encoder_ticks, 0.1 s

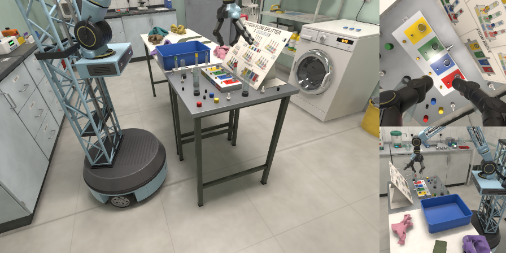R joints 11 28 14 97 -7 55 26, 735 -10 1015, 1 1 -100, 93 -36 1, 31, tips 0 -28 176, 30 121 161, 0 26 178, -30 121 161. Torso joints 456. Base. Camera 518 -1096 1290, -1 80 -60, 100 -3 -5
2176,2366,2203,3156,1965,2672,2343,31,0,-28,176,30,121,161,0,26,178,-30,121,161,456,0,0,2048

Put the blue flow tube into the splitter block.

2131,2348,2212,3188,1965,2663,2383,31,0,-28,176,30,126,157,0,27,178,-30,126,157,456,0,0,2048
